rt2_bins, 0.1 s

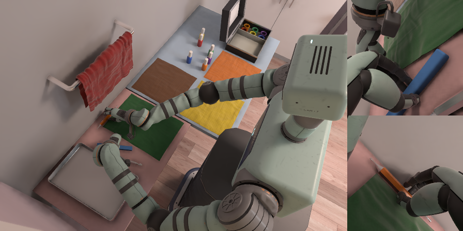R 632 36 2, 40 1 -92, 92 3 40, 18, tips 20 49 97, 18 83 105, 3 77 105. L 539 142 13, 15 1 -99, -38 93 -4, 13, tips 12 -25 105, 17 -50 105, 3 -50 105. Base. Camera 219 419 969, 16 -49 -86, -87 -48 11

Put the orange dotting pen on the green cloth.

0 128 128 128 128 128 128 216 128 128 128 128 119 128 128 128 128 128 128 128 128 128 128 254 128 128 128 128 128 128 128 128 128 128 128 128
